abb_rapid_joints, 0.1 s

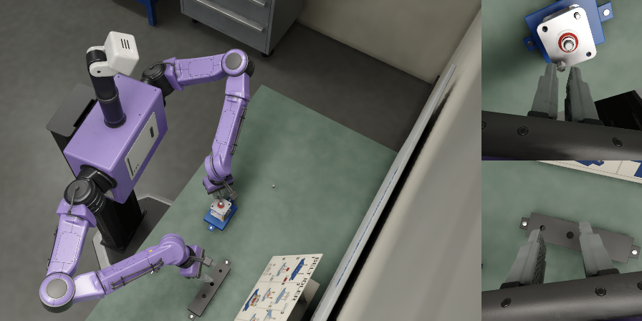R joints 104 79 64 134 41 66 32, 473 -245 135, 51 14 -85, 26 -97 0, 41. L joints 116 22 60 117 84 74 22, 383 34 124, 0 0 -100, -66 -75 0, 14. Torso joints 814. Base. Camera 706 -690 1775, -16 47 -87, 92 38 4
T_ROB_R: MoveAbsJ [103.9,78.6,64.2,133.6,41.3,65.9,31.7], vmax, fine, tool0;
T_ROB_R: g_MoveTo 40.5;
T_ROB_L: MoveAbsJ [116.1,22.1,59.9,116.6,84.4,73.8,22.4], vmax, fine, tool0;
T_ROB_L: g_MoveTo 14.1;
Set_torso [814.5];
Set_base [0.0,0.0,0.0];

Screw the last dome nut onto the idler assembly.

T_ROB_R: MoveAbsJ [103.9,78.6,64.2,133.6,41.2,66.0,31.7], vmax, fine, tool0;
T_ROB_L: MoveAbsJ [117.6,23.7,60.2,117.2,84.1,75.2,34.1], vmax, fine, tool0;
T_ROB_L: g_MoveTo 17.1;
